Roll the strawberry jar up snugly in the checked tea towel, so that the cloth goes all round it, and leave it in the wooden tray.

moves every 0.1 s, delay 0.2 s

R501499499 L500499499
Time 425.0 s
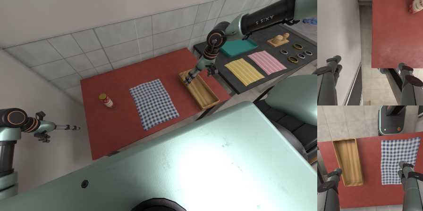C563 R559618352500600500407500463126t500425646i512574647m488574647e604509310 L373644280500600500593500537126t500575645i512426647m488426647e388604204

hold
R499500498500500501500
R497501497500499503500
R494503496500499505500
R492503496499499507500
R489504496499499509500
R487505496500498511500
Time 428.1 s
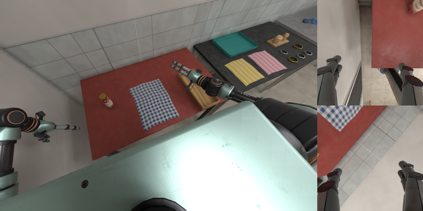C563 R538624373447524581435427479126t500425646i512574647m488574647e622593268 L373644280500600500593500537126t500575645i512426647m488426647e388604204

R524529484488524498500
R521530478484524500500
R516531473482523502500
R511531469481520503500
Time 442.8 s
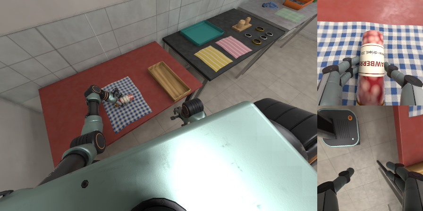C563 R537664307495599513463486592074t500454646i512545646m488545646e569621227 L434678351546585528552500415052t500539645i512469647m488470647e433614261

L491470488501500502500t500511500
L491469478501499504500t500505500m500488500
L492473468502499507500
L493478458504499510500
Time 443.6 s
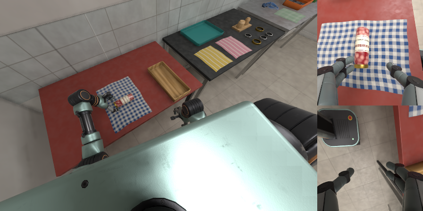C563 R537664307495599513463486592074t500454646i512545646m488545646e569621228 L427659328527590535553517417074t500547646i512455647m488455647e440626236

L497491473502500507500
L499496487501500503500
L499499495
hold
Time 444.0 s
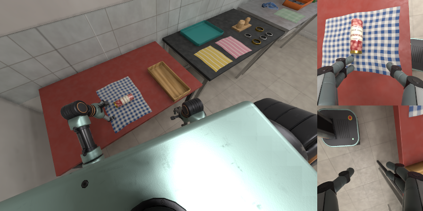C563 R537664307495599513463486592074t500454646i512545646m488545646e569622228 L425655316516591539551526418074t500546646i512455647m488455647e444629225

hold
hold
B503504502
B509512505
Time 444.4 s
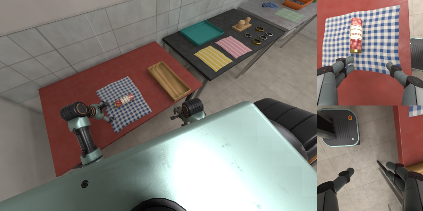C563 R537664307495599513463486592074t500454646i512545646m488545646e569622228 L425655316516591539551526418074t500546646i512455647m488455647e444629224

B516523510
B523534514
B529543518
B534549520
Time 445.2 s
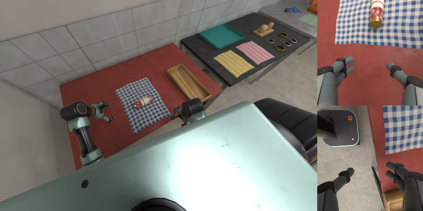C563 R537664307495599513463486592074t500454646i512545646m488545646e572622226 L425655316516591539551526418074t500546646i512455647m488455647e447629224

B532547520
B527540517
B521531514
B514521509
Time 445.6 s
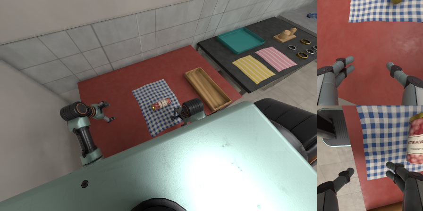C563 R537664307496599513463487592074t500454646i512545646m488545646e570621227 L426655316517591539551526418074t500546646i512455647m488455647e445629224

B507510504
hold
hold
hold
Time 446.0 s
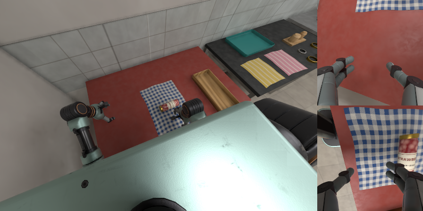C563 R537664307495599513463486592074t500454646i512545646m488545646e571621227 L426655316517591539551526418074t500546646i512455647m488455647e445629224

hold
hold
hold
hold
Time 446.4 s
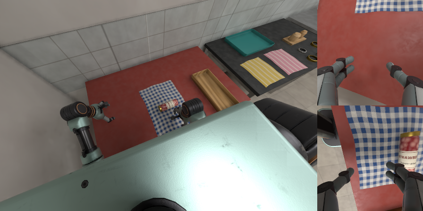C563 R537664307495599513463486592074t500454646i512545646m488545646e569622228 L425655316516591539551526418074t500546646i512455647m488455647e444629224

hold
R501505498499500500500t500503500i500497500m500497500
R499511498497499499500t500511500i500489500m500489500
R497518498496499498500t500512500i500488500m500488500
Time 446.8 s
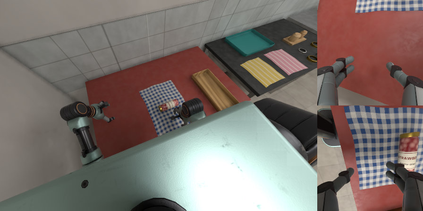C563 R536665307495599512463487592073t500454646i512544646m488544646e569622228 L425655316516591539551526418074t500546646i512455647m488455647e443629224

R497524497494499498500t500512500i500488500m500488500
R497527497494499498500t500503500i500498500m500498500
R498525497494499497500t500512498i500491499m500491499
R499521497t500502500i500499500m500499500
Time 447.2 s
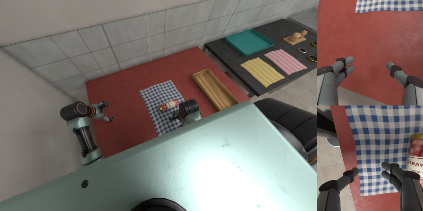C563 R536674306498600504461495592049t500467646i512532646m488532646e566623230 L425655316516591539551526418074t500546646i512455647m488455647e444629224

R499516498498500499500t500512497i500491498m500491498
R500511499t500499501i500499501m500499501
R500506499t500506499i500495500m500495500
R501502499t500496501i500501501m500501501
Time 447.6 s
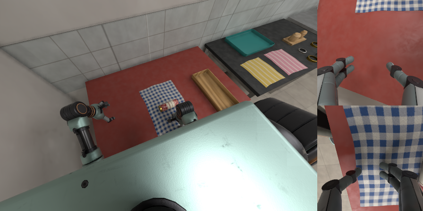C563 R535682306500600500461500592035t500475644i512527645m488527645e563624231 L425655316516591539551526418074t500546646i512455647m488455647e444629224

hold
Rt500496501
R500500499
Rt500503500i500496500m500496500
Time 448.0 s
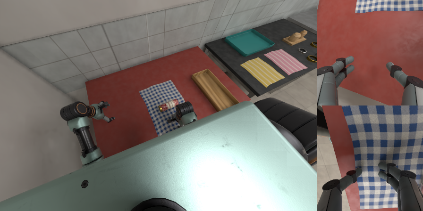C563 R535682306500600500461500592038t500472645i512527646m488527646e563624231 L425655316516591539551526418074t500546646i512455647m488455647e444629224

Rt500504500
R500501499i500496500m500496500
Rt500504500i500496500m500495500
Rt500504500i500496500
R501502499i500495500m500495500
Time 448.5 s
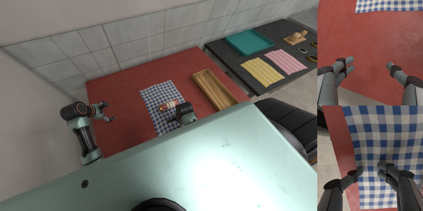C563 R535682306500600500461500592031t500476645i512523646m488524646e563624231 L425655316516591539551526418074t500546646i512455647m488455647e444629224

Rt500504500i500495500m500495500
R501501499i500495500m500495500
Rt500503501i500495500m500495500
Rt500503501i500495500m500495500
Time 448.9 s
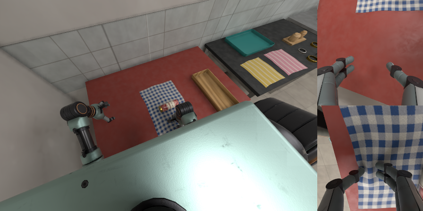C563 R535682306500600500461500592022t500480645i512519646m488519646e563624231 L425655316516591539551526418074t500546646i512455647m488455647e444629225

Rt500504500i500495500m500495500
Rt500504500i500495500m500495500
Rt500505500i500495500m500495500
Ri500495500m500495500
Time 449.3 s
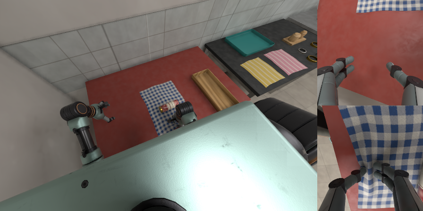C563 R535682306500600500461500592013t500484645i512514647m488514647e563624232 L425655316516591539551526418074t500546646i512455647m488455647e444629225

Rt500504500i500495500m500495500
Rt500504500i500495500m500495500
Rt500504501i500495500m500495500
R501502498t500504501i500495500m500495500
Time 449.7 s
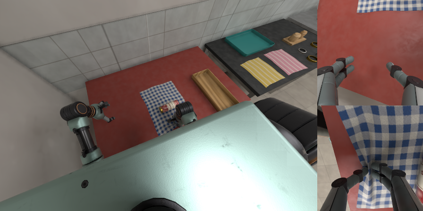C563 R535682306500600501461499592004t500489645i512509647m488509647e563624231 L425655316516591539551526418074t500546646i512455647m488455647e444629224

Rt500504500i500495500m500495500
Rt500505500i500494500m500494500
Rt500500499i500493499m500493499
Rt500512494i500490495m500490495
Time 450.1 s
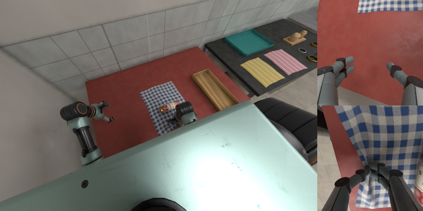C563 R535682306500600501461499592000t500491646i512506648m488506648e563624232 L425655316516591539551526418074t500546646i512455647m488455647e444629225

Rt500524487i500481490m500481490
R501502498t500532481i500476486m500476486
R501498499
R500493500
R499483503501500501500m500478487
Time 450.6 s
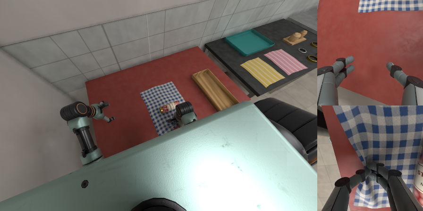C563 R535682306500600500461500592000t500493645i512505647m488504647e563624231 L425655316516591539551526418074t500546646i512455647m488455647e444629224

R498474505503500502500
R496467508505500502500
R494463512507500503500
R491465519508500503500
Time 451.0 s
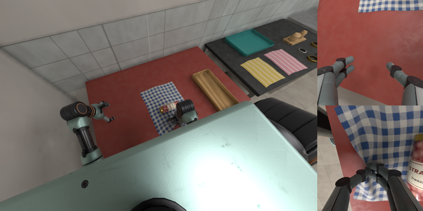C563 R534674308498600503461497592000t500493645i512505647m488503647e563624232 L425655316516591539551526418074t500546646i512455647m488455647e444629224

R489470526507500503500
R487476532505500502500
R486483535503500501500
R484490537502500501500
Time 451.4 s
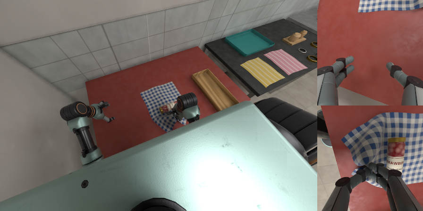C563 R530661317494599513462486591000t500493645i512505647m488503646e559627240 L425655316516591539551526418074t500546646i512455647m488455647e444629225

R484494538
R484500537
R484506537
R484512537499500500500
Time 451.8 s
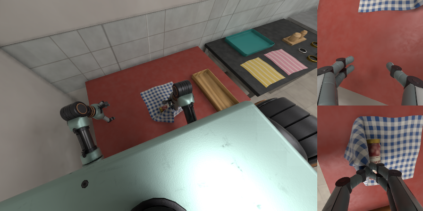C563 R524657333493599515462483591000t500493645i512505647m488503646e552629257 L425655316516591539551526418074t500546646i512455647m488455647e444629224

R485515536498500499500
R486520531496500498500
R488524525495499498500
R491527519495499498500
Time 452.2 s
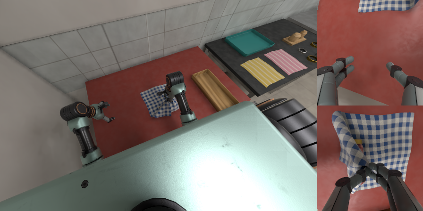C563 R517663348495599512462486591000t500493645i512505647m488503646e547628272 L425655316516591539551526418074t500546646i512455647m488455647e444629224

R494527514496500498500
R495525511496500498500
R497520508496500498500
R498514506496500499500
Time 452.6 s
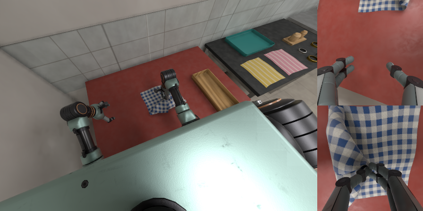C563 R513675356498600504461495592000t500493645i512505647m488503646e544625281 L425655316516591539551526418074t500546646i512455647m488455647e444629224

R498509503497500499500
R499504501
hold
hold
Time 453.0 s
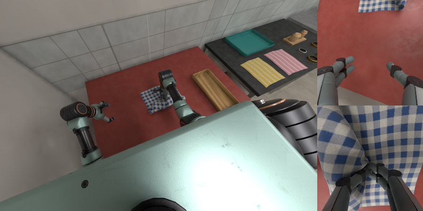C563 R512680358500600499461501592000t500494645i512505647m488503646e543624285 L425655316516591539551526418074t500546646i512455647m488455647e444629224

hold
R500500500t500528483i500476487m500479488
R500499501t500518489i500486491m500488492
R499497502t500499497i500503497m500505498
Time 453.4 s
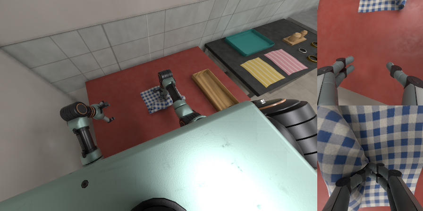C563 R512680359500600499460501592000t500494645i512505647m488503646e542624286 L425655316516591539551526418074t500546646i512455647m488455647e444629224

R499493502t500488500i500513499m500515500
R499481502t500485501i500514500m500516501
R500469501501500501500t500485502i500513501m500515501
R501464497505500502500t500494501i500506501m500507501
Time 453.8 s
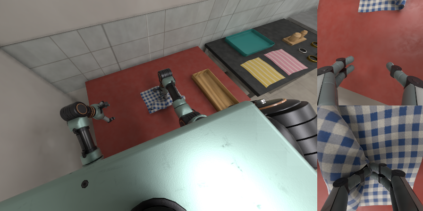C563 R512677360500600499461501592011t500485645i512514646m488513646e542623286 L425655316516591539551526418074t500546646i512455647m488455647e444629224

R503469492510500504500m500502500
R506482484519500508500t500501500m500499500
R509493478528500512500i500499500
R511499475531500513500
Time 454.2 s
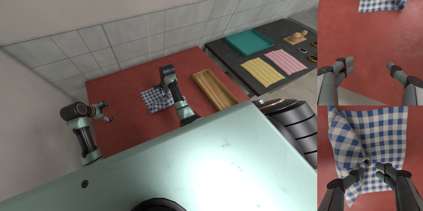C563 R513665357493599515461484591024t500479646i512520647m488520647e545627277 L425655316516591539551526418074t500546646i512455647m488455647e444629223

R511500476531500513500
R510501479529500513500
R509502480528500512500
R508502481526500511500
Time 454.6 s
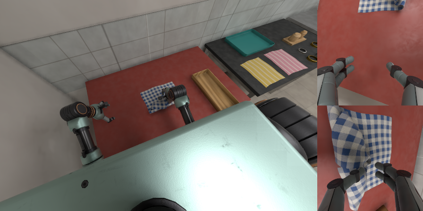C563 R516665350477581554468441574023t500480646i512519647m488519646e558628245 L425655316516591539551526418074t500546646i512455647m488455647e444629224

R507502482524500510500
R506501486520500509500
R504500491512500506500
hold
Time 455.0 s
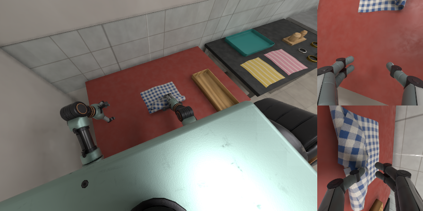C563 R519665343467555577478417551023t500480646i512519647m488519646e566621225 L425655316516591539551526418074t500546646i512455647m488455647e444629225

hold
hold
hold
hold
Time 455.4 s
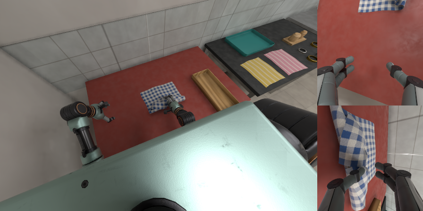C563 R519665342466551579480414547023t500480646i512519647m488519646e567620223 L425655316516591539551526418074t500546646i512455647m488455647e444629224

Rt500503500m500499501
Rt500514501i500498503m500495502
Rt500535498i500494507m500500508
Rt500551489i500492507m500492507
Rt500549482i500492505m500492505
Rt500530485m500492502
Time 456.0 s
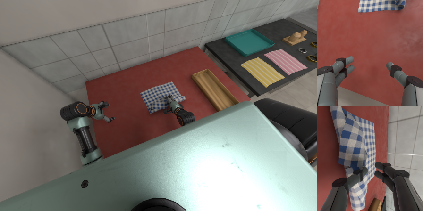C563 R519665343466551579480414547002t500499647i512518652m488519652e567620224 L425655316516591539551526418074t500546646i512455647m488455647e444629224

Rt500523484i500492500m500492500
Rt500519487i500491499m500492500
Ri500491499m500492499
R500502499t500518488i500492499m500492499
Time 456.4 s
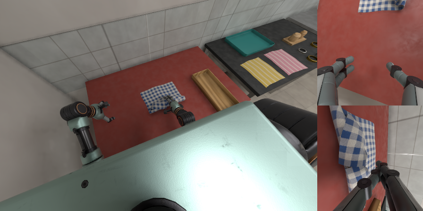C563 R519665343466551579480414547000t500521644i512522657m488523657e567620224 L425655316516591539551526418074t500546646i512455647m488455647e444629224

R500509500t500515489
R500515500501501500500t500516489i500491499
R500517500t500514490
R500517500500500499500
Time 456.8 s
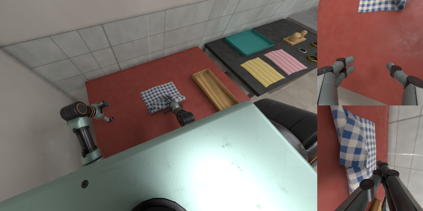C563 R519668343466551579480414547000t500523643i512524657m488524657e567620224 L425655316516591539551526418074t500546646i512455647m488455647e444629224

R500517500
R498514504t500515489
R494506515t500517488
R489502526i500488499
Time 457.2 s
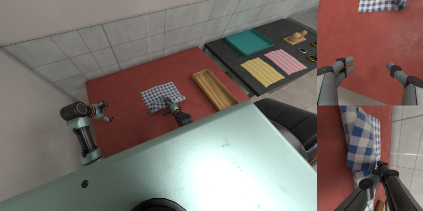C563 R519675343467551579480414547000t500523643i512525657m488524657e566622227 L425655316516591539551526418074t500546646i512455647m488455647e444629224

R485501536t500519485
R483499541t500519485i500489499
R482499543t500521483i500490499
R482499543t500523481
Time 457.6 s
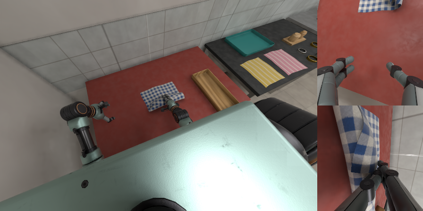C563 R514675356467551579480414547000t500524642i512526658m488525657e561627240 L425655316516591539551526418074t500546646i512455647m488455647e444629225

R482499542t500524479
R482500542t500525477
R482500543t500526476
R483501540t500527474
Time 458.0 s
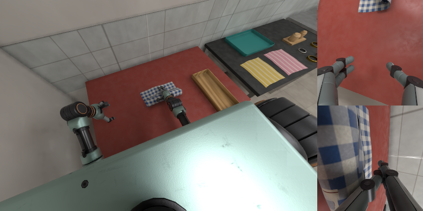C563 R506674374467551579479414547000t500526641i512527658m488527657e554629258 L425655316516591539551526418074t500546646i512455647m488455647e444629225

R485500536t500529472i500488499
R490494524t500530470
R498486507t500531468
R505481490t500521481i500487499
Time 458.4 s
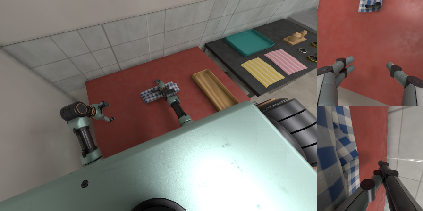C563 R499674390467552579479415548000t500528640i512529658m488528657e548628272 L425655316516591539551526418074t500546646i512455647m488455647e444629224

R511487474t500513490i500487499
R515495464t500510492
R518498457t500510492
R518498456t500511492
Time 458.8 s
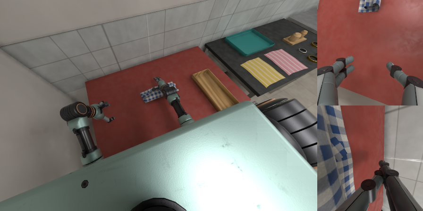C563 R502670384467552579479414547000t500527640i512529658m488528657e552629262 L425655316516591539551526418074t500546646i512455647m488455647e444629224

R517498458
R513498470
R507499484
R502500496
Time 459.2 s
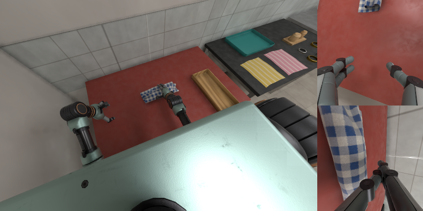C563 R509669367467552579479414547000t500525641i512527658m488526657e558628246 L425655316516591539551526418074t500546646i512455647m488455647e444629224

hold
hold
R501512498
R500523498500500501500
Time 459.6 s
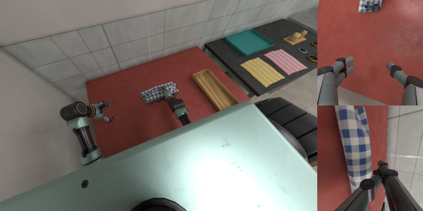C563 R510669365467551579479414547000t500525641i512527658m488526657e558628245 L425655316516591539551526418074t500546646i512455647m488455647e444629224

R496519508
R491505522m500488499
R486503533i500487499m500485498
R483500540i500486498m500483498
